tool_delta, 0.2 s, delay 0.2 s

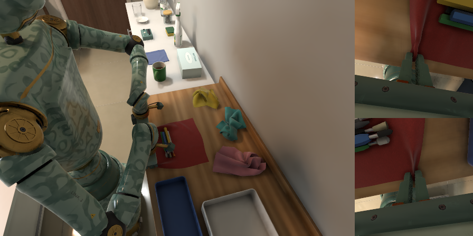R -114 754 386, 0 100 0, 23 0 -97, 7. L -158 754 556, -1 100 0, 23 1 -97, 8. Base. Camera 767, -1 77 64, 100 1 0

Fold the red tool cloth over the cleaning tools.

R500497501500500500501 L500502502500500500501 B500500500
